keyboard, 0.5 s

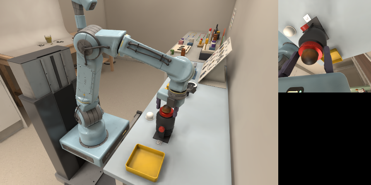R 142 405 485, 0 100 0, 74 0 -67, 72. Camera 538, 0 53 85, 100 0 0

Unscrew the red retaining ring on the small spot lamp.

> a17 s9 e33
